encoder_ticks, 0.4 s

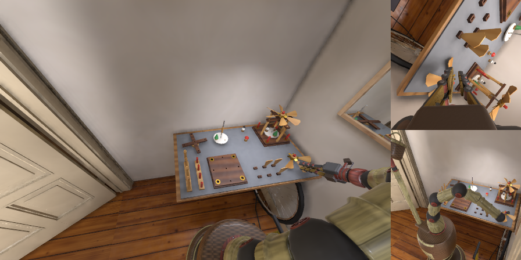R joints 65 17 33 87 56 55 116, 455 -456 110, 64 25 -73, 41 69 59, 13. Torso joints 173. Base. Camera 53 188 826, 69 2 -72, 2 -100 0
2784,2244,2424,3034,2685,2678,3365,13,173,0,0,2048

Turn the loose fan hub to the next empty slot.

2627,2368,2302,2876,2295,2684,3570,13,173,0,0,2048
